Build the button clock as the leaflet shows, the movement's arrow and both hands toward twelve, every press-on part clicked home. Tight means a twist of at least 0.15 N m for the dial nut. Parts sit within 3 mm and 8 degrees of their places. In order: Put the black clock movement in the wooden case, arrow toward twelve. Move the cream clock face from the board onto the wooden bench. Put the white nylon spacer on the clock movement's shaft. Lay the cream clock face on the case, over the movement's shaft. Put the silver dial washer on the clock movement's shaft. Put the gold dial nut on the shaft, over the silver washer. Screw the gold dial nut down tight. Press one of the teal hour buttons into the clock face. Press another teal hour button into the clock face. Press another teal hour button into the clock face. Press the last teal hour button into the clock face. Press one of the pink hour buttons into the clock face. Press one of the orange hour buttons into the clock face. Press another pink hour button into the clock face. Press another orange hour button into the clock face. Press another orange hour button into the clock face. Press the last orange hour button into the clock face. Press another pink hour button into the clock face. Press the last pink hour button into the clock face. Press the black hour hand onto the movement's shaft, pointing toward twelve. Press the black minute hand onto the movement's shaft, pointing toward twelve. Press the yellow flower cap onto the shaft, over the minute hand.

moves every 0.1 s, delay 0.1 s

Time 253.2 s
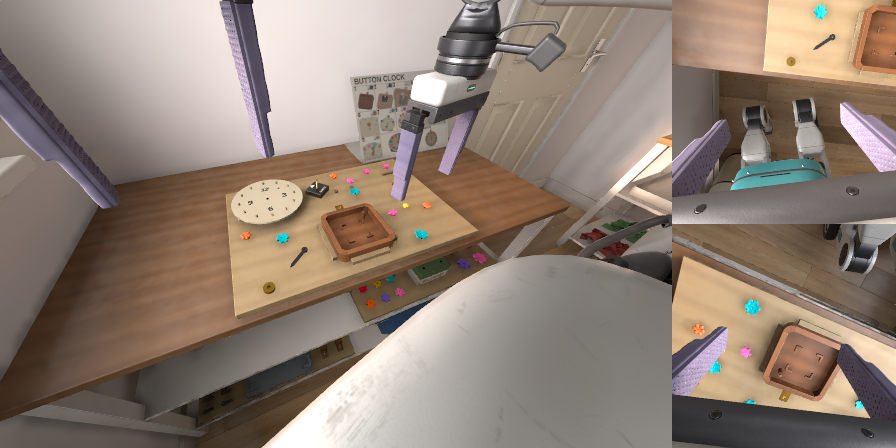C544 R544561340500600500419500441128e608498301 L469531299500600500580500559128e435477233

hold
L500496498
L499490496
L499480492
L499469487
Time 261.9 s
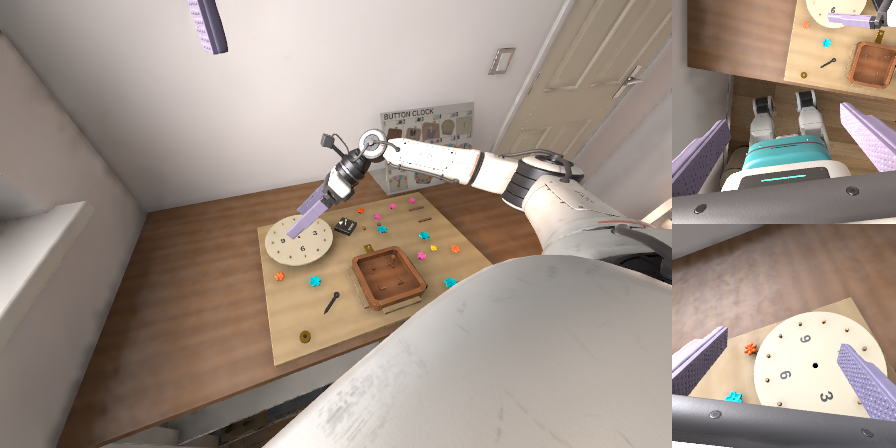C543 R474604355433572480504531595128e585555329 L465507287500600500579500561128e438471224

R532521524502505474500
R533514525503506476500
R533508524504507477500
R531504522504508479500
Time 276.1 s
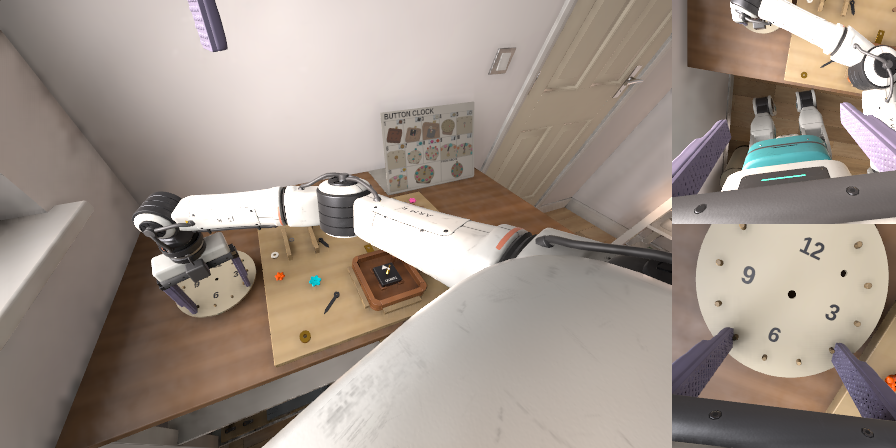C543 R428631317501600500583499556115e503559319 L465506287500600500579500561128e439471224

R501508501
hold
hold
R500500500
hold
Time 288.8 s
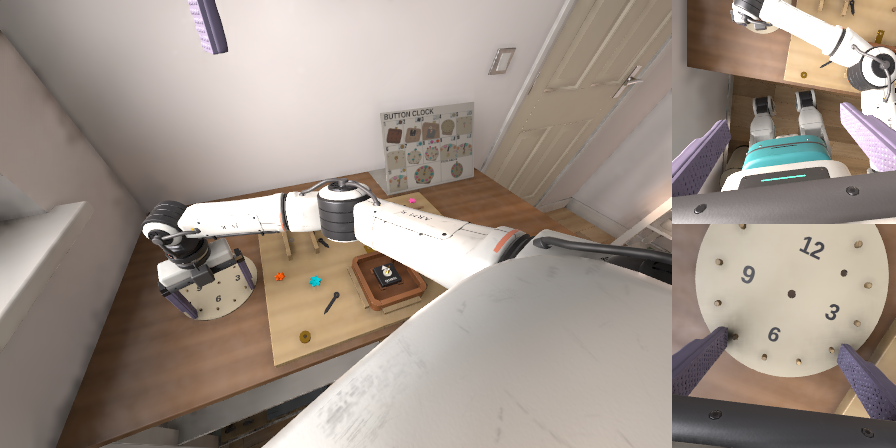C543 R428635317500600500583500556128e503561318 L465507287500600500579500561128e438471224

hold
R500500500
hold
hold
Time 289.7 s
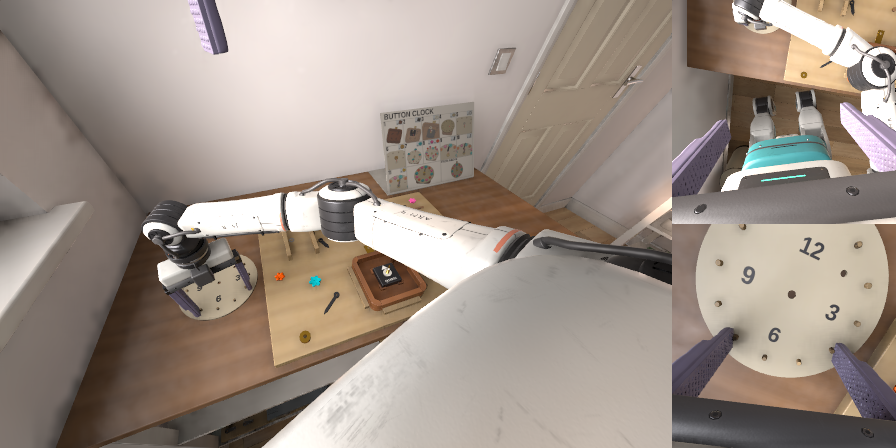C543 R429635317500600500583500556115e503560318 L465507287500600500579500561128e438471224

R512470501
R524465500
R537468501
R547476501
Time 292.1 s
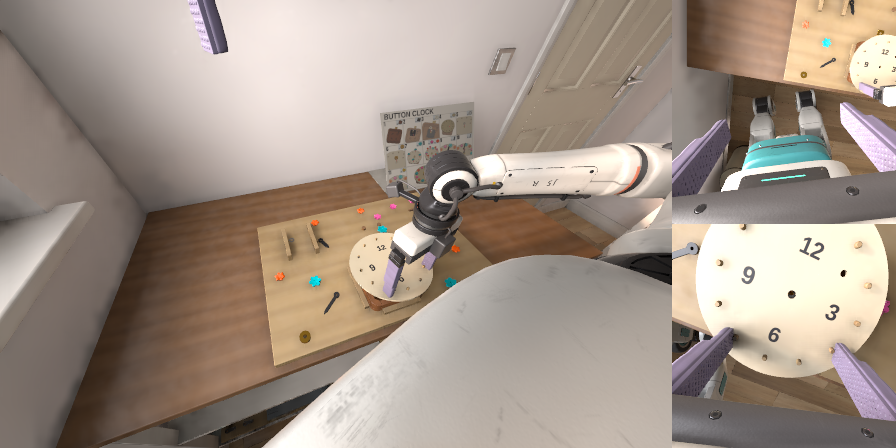C543 R541614319500600499583500556115e614535306 L465507287500600500579500561128e438471224

hold
hold
R500501501
R500503501
R499505500501500501500
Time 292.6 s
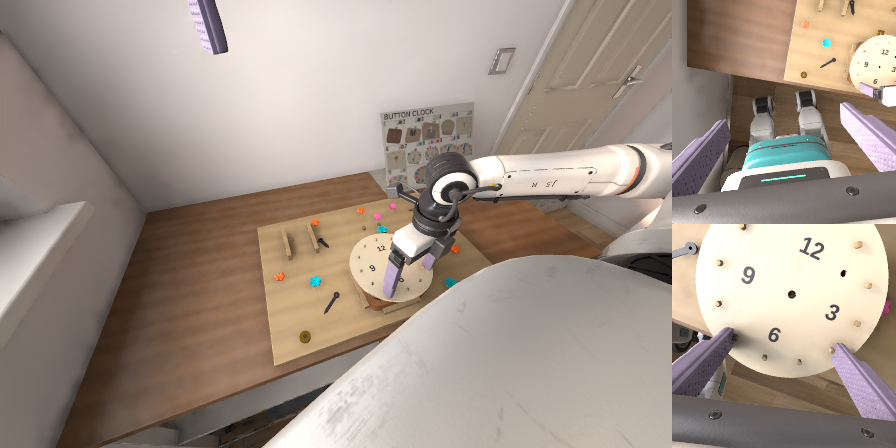C543 R541614319500600500583500556115e614535307 L465507287500600500579500561128e438471224

R499506500
R500508499
R500511500
R500507500
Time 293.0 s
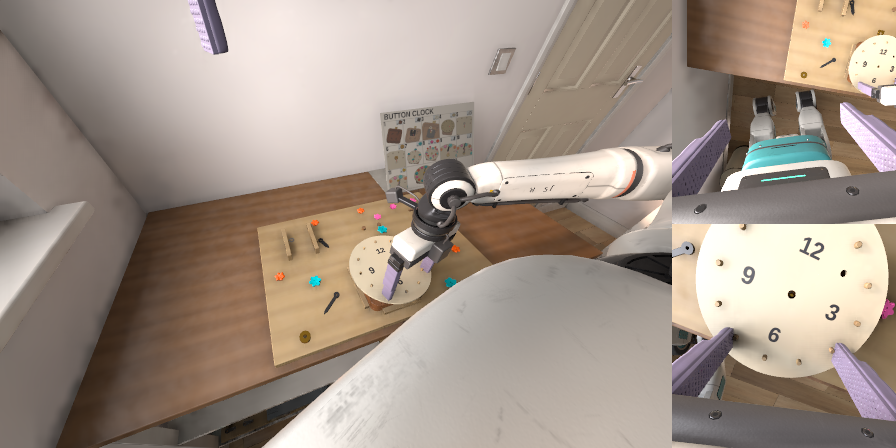C543 R541617319500600500583500556115e614536307 L465507287500600500579500561128e438471224

hold
hold
R500500500
hold
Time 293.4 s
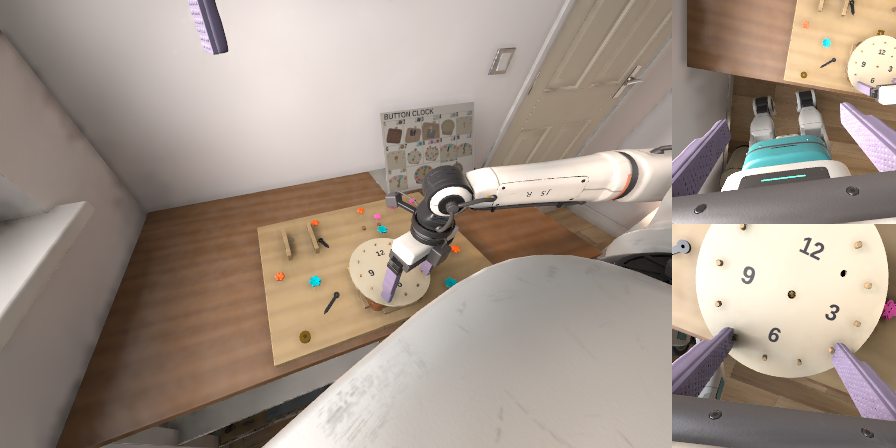C543 R541619319499600500583500556115e614536307 L465507287500600500579500561128e438471224

R500502500
R500503500
R500504500
R500505500
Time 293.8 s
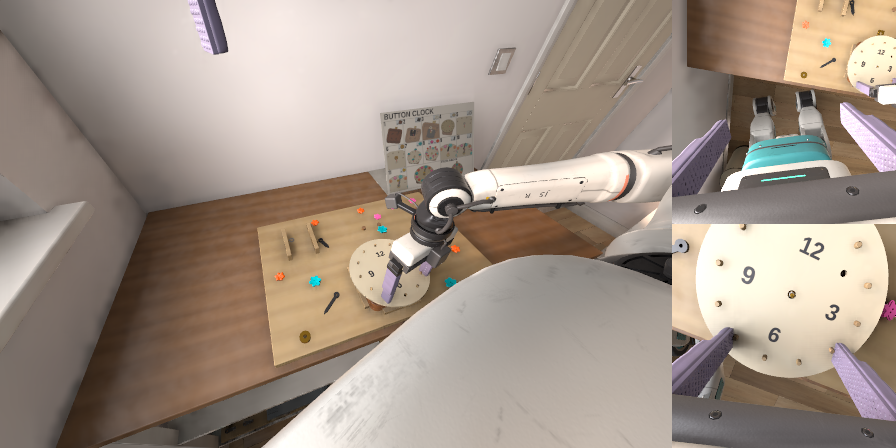C543 R541620319499600500583500556115e613536307 L465507287500600500579500561128e438471224

R500507500
R500508500
R500505500
hold
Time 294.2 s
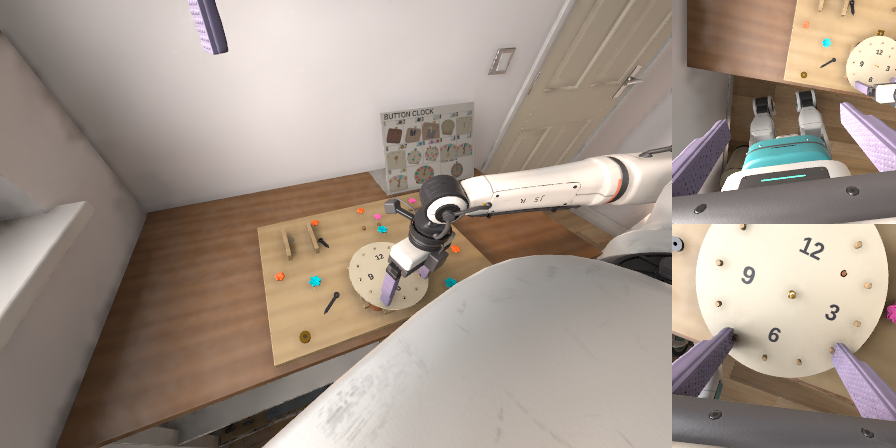C543 R541623319500600500583500556115e613537308 L465507287500600500579500561128e438471224

R500500501500500500500
hold
R500500500500500500513
hold
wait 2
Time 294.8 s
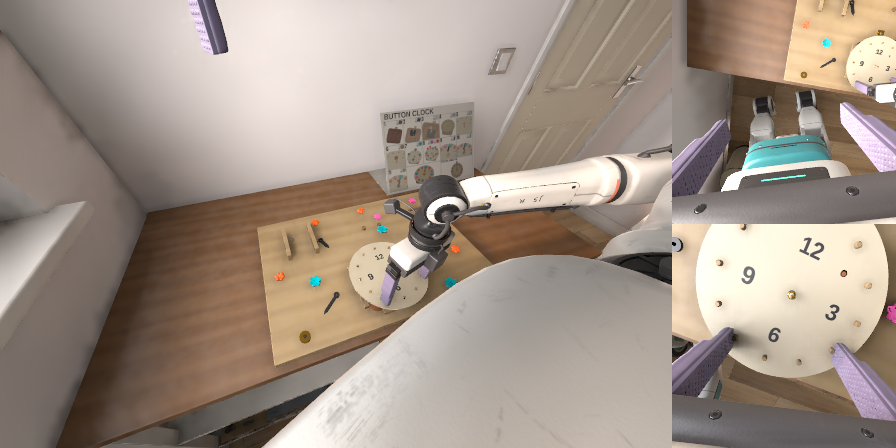C543 R541623319500600500583500556115e613537308 L465507287500600500579500561128e438471224

hold
hold
R500499500
R500493500
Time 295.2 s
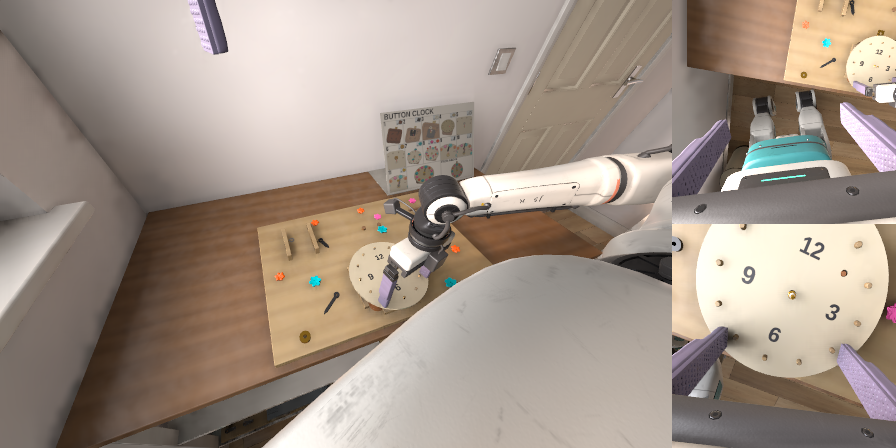C543 R541623319500600500583500556128e613537308 L465507287500600500579500561128e438471224

R499485501
R497480502500502500500
R493479504500505500500
R481483511500513500500
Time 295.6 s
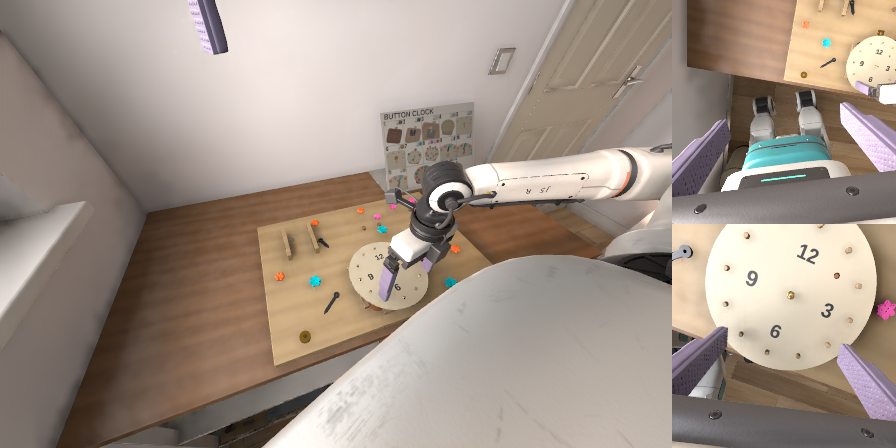C543 R540616320500600501584500554128e613536307 L465507287500600500579500561128e438471224

R470489519499521500460
R462494524499526500460
R458497526500529500460e458515536
R457499526501530500500e456511532
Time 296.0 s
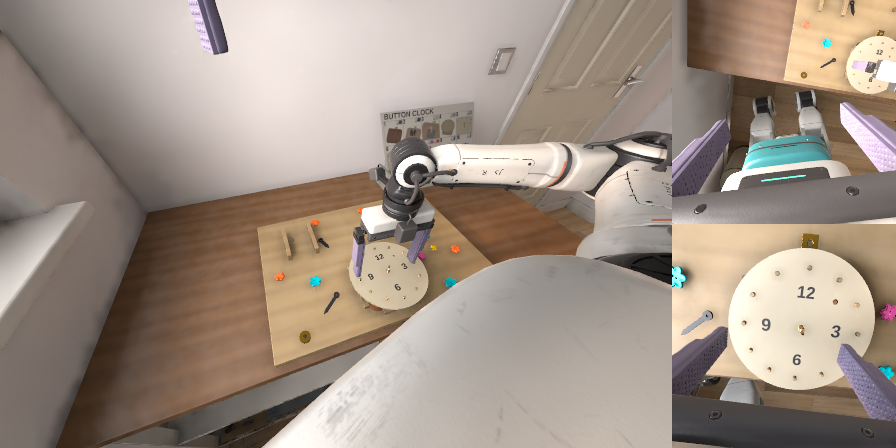C543 R526612329500600499597501523118e603543318 L465507287500600500579500561128e438471224

R458500527501530500460
R458502526500530500460
R457502527501530500461
R457503527501529500500
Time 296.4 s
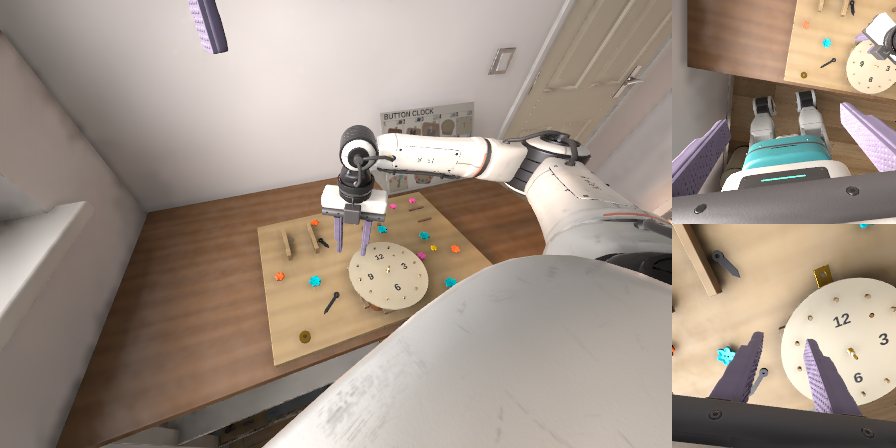C543 R506612340501600499597499477037e583548331 L465507287500600500579500561128e438471224

R457504527501529501500
R458505527501530501500
R458507527501530501500
R458508527501529501500
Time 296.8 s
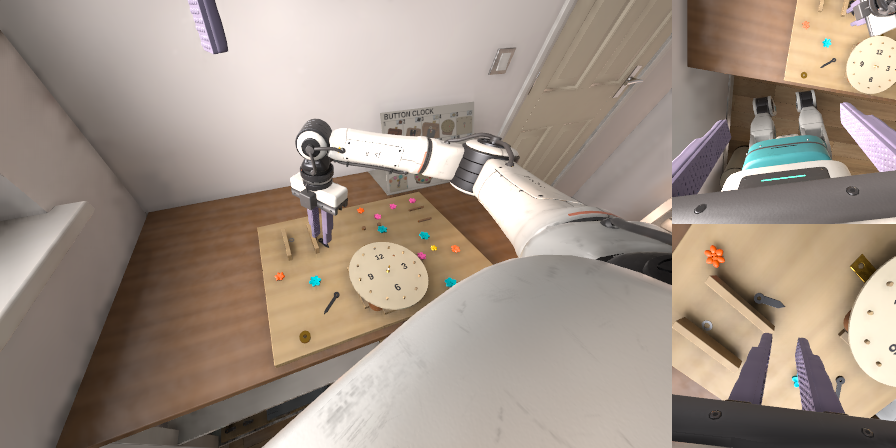C543 R487614352501600499577499436028e563551337 L465507287500600500579500561128e438471224

R459509526502529500500
R462511524502527500500
R467513522501523501500
R478513515501515501500
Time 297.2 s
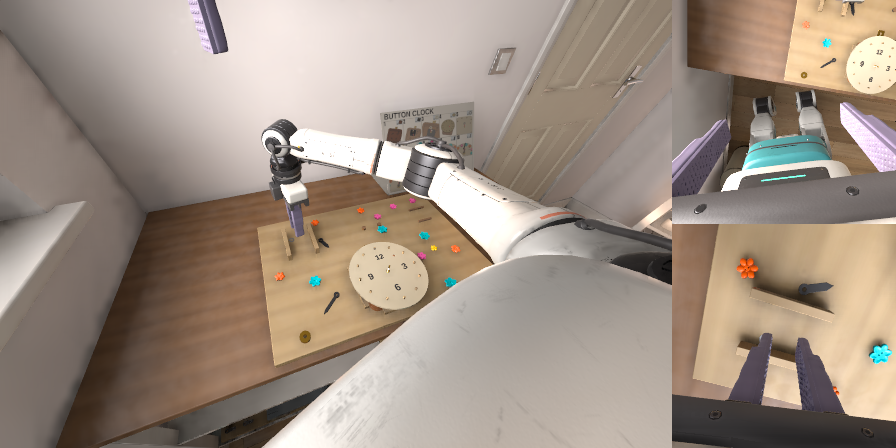C543 R469618363501600499543499410028e541553337 L465507287500600500579500561128e438471224

R489512508501507501500
R497508504501503501500
hold
hold
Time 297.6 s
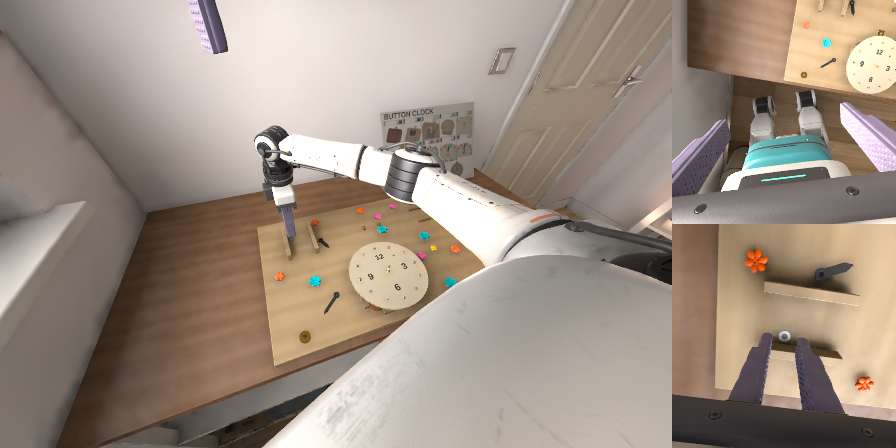C543 R465622366500600499533499405028e533555335 L465507287500600500579500561128e438471224

hold
R501506500
R501513500
R502519500
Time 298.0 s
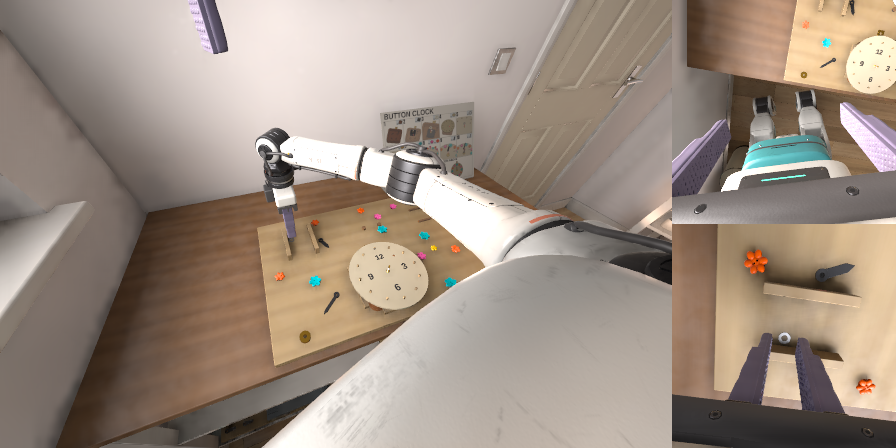C543 R465624366500600500533500406028e534555335 L465507287500600500579500561128e438471224

R502520499
R501515499
R500508500
R500504500
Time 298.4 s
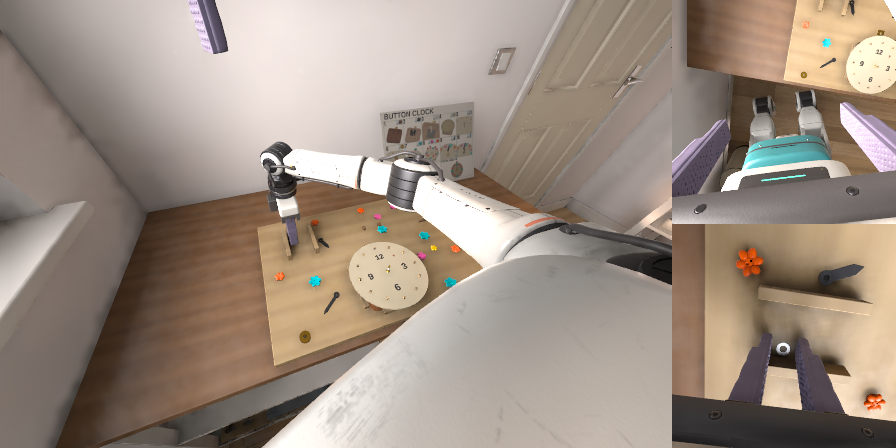C543 R466631365500600500533500406028e534558334 L465507287500600500579500561128e438471224

R500502500
R500501500500500500481
hold
hold
hold
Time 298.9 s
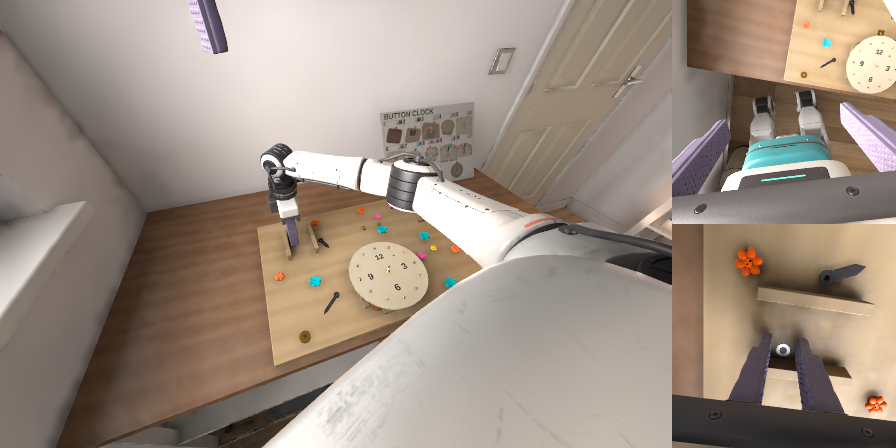C543 R466632366500600500533500406024e534559334 L465507287500600500579500561128e438471224

hold
hold
R500501500500500500494
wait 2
R500494500
R501485500
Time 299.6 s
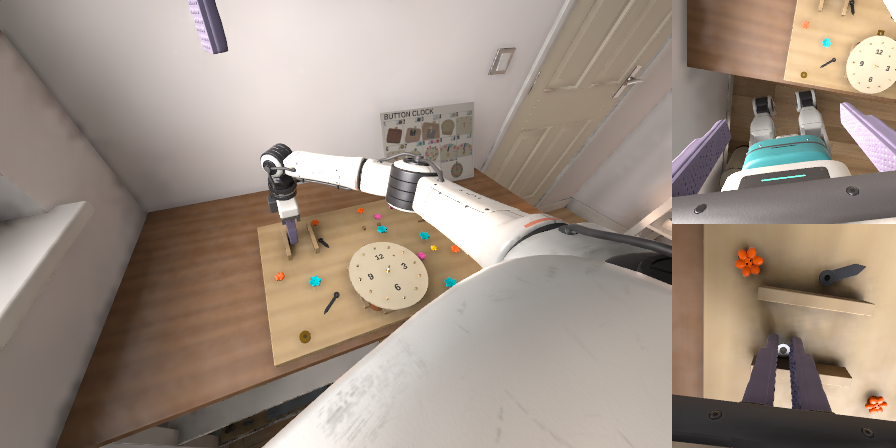C543 R466632366500600500533500406014e534559334 L465507287500600500579500561128e438471224

R504475498500498500500
R509470495500496500500
R522472489500493500500
R535478483500489500500
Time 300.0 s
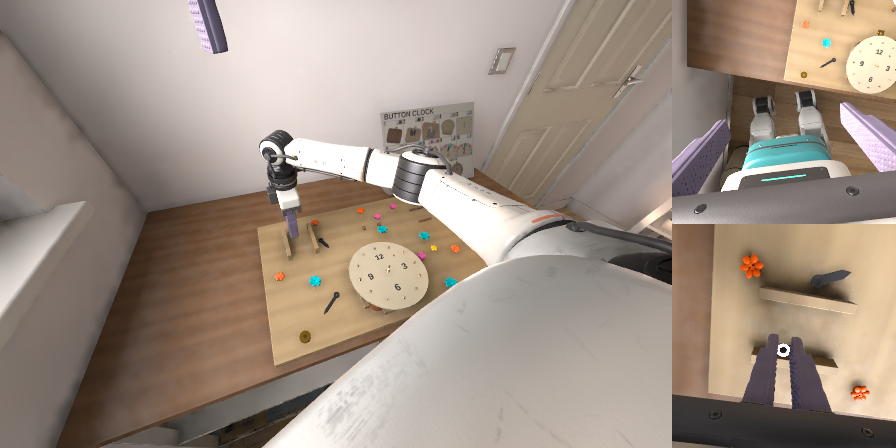C543 R468622364500600500536501407014e538555336 L465506287500600500579500561128e438471224

R542484480499486500500
R544488478498485499500
R544491478499485499500
R544494478499485499500
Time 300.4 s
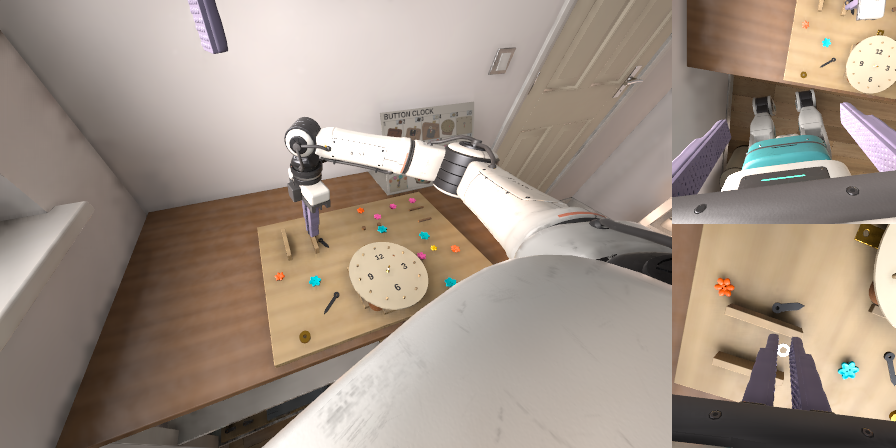C543 R485614356499600501553501415014e558553337 L465507287500600500579500561128e438472224

R545495478499485499500
R545496478499485499500
R545498477499485499500
R545499477499485499500
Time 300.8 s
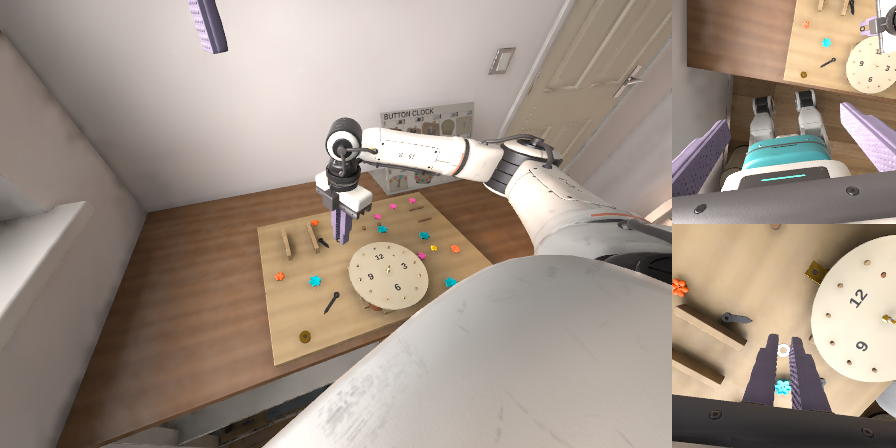C543 R505611347499600501571501430014e579550332 L465507287500600500579500561128e438472224

R545500478499485499500
R543502478499485500500
R537504481499487500500
R529506485499490499500
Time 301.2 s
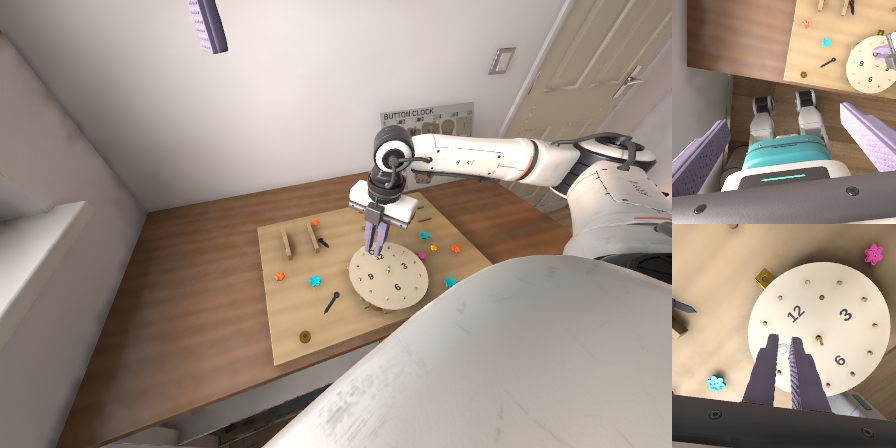C543 R525611337499600501586501448014e599544322 L465507287500600500579500561128e438472224

R517508492499494499500
R507509497
hold
R500502500
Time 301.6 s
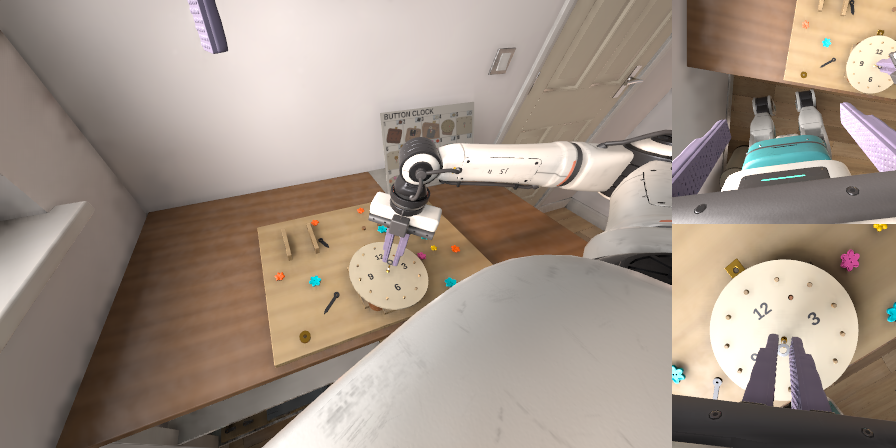C543 R533614333500600500590500457014e606541316 L465507287500600500579500561128e438471224

hold
hold
R501502501
R501504501
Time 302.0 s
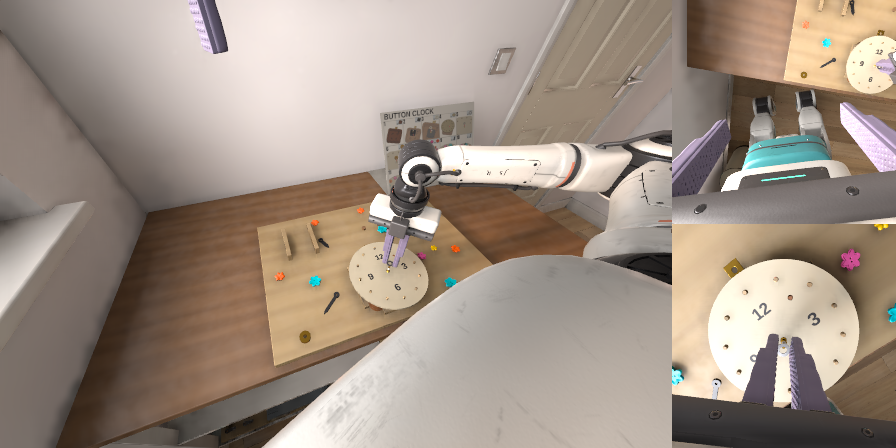C543 R533615333500600500590500457014e606541316 L465507287500600500579500561128e438471224

R501505500
R500505500
R500507500
R500509500
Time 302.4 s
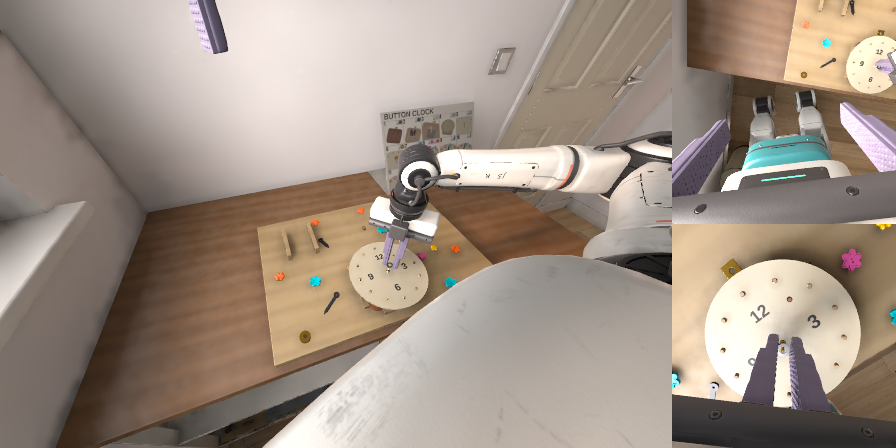C543 R533617333500600500590500457014e606541316 L465507287500600500579500561128e438471224

R500510500
R500510500
R500506500
hold
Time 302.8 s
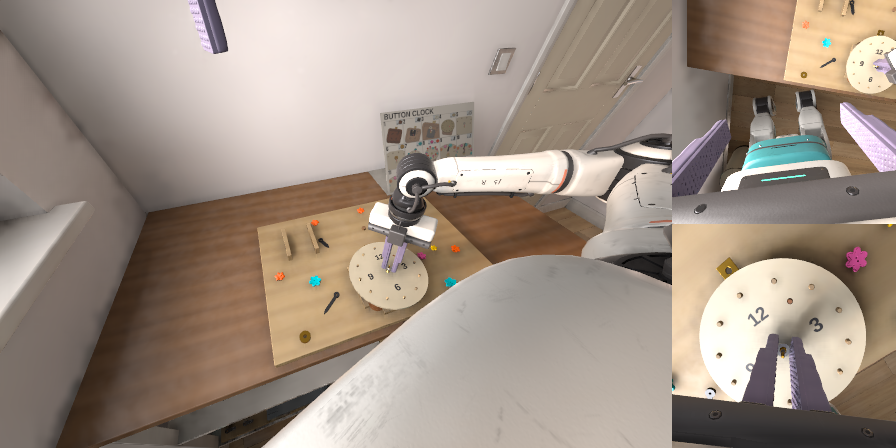C543 R533621333500600500590500457014e606542316 L465506287500600500579500561128e438471224

hold
R500499500
R500493500
R500488500
R500485500
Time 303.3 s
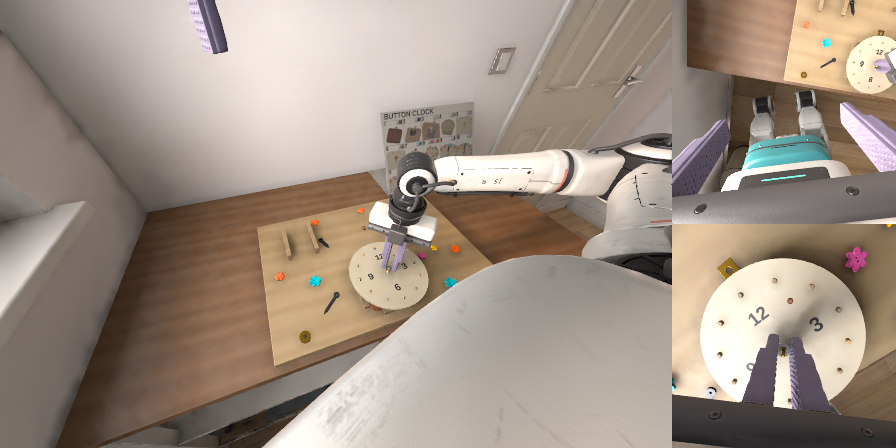C543 R533620333500600500590500457014e606542316 L465507287500600500579500561128e438471224

R500488500
R500493500
hold
hold
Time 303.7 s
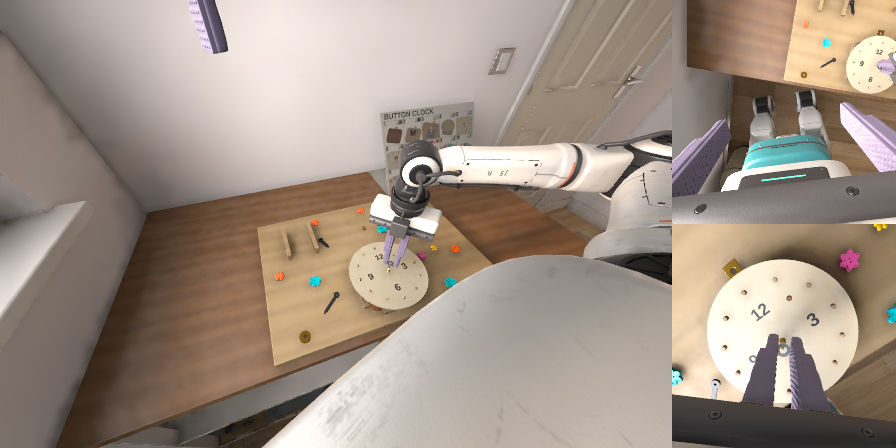C543 R533615333500600500590500457014e606541316 L465506287500600500579500561128e438471224

R500501500
hold
hold
hold
R500502500
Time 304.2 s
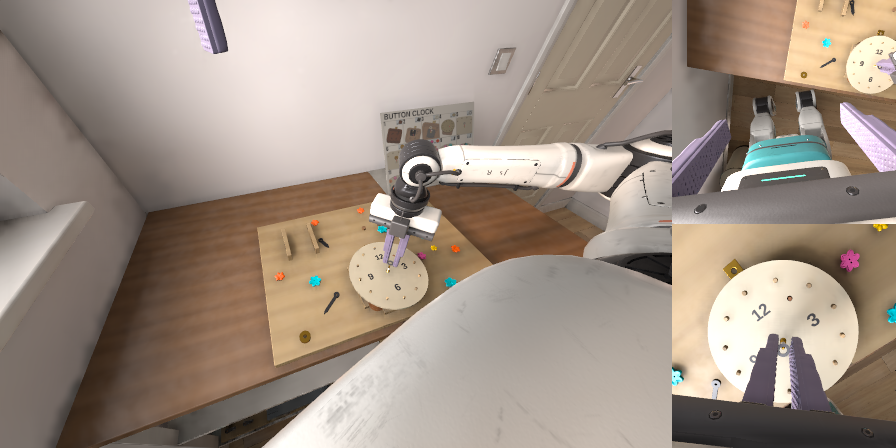C543 R533615333500600500590500457014e606541316 L465507287500600500579500561128e438471224

R500504500
R500505500
R500505500
R500507500
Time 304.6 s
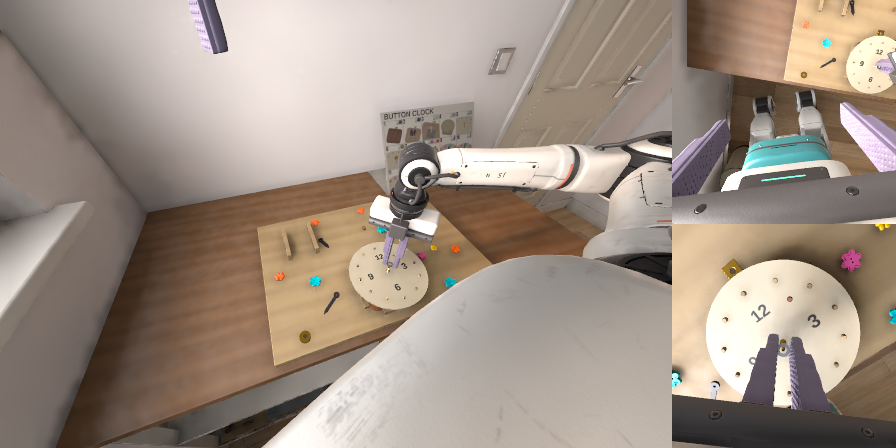C543 R533617333500600500590500457014e606541316 L465507287500600500579500561128e438471224

R500509500
R500510500
R500509500
R500506500
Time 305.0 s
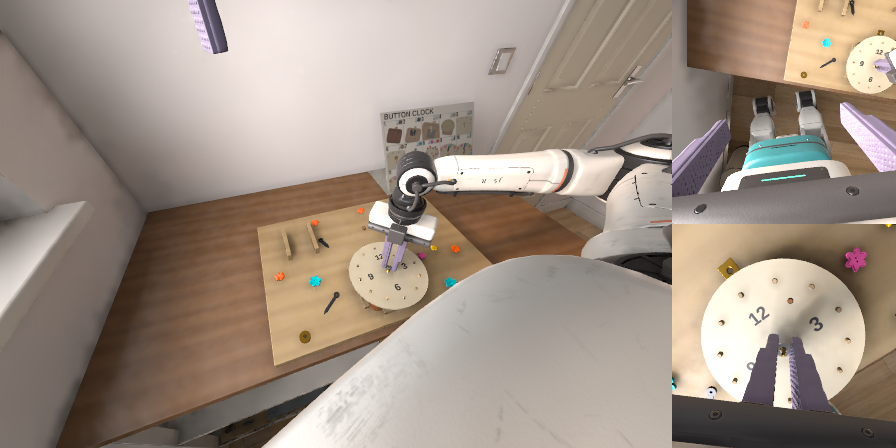C543 R533621333500600500590500457014e606542316 L465507287500600500579500561128e438471224

hold
hold
hold
R500498500
R500493500
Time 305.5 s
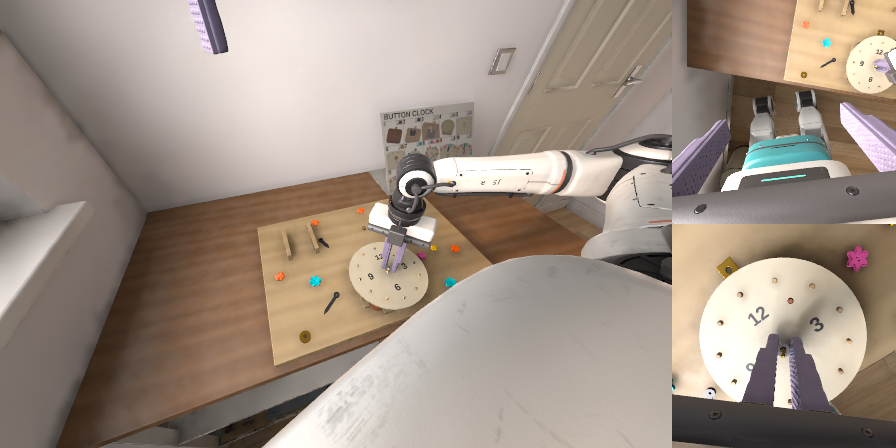C543 R533621333500600500590500457014e606542316 L465507287500600500579500561128e438471224

R500488500
R500486500
R500488500
R500492500
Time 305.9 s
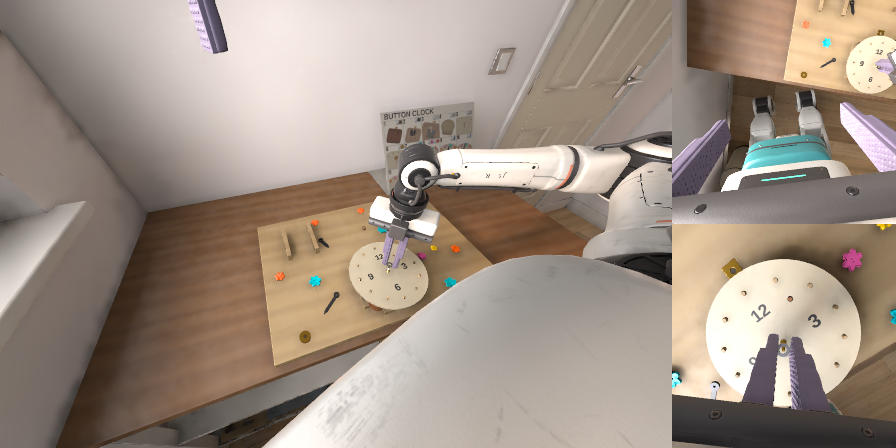C543 R533616333500600500590500457014e606542316 L465506287500600500579500561128e438471224

hold
R500501500
hold
hold
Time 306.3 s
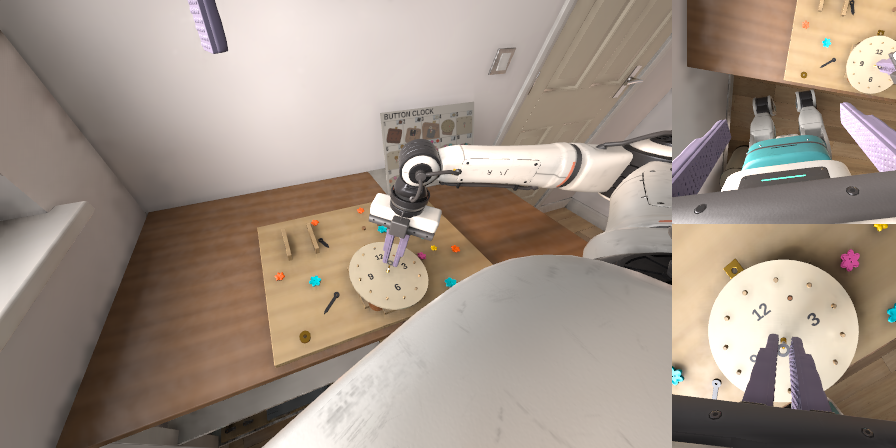C543 R533615333500600500590500457014e606541316 L465507287500600500579500561128e438471224

hold
R501502500
R501504501
R501505501
R500505500
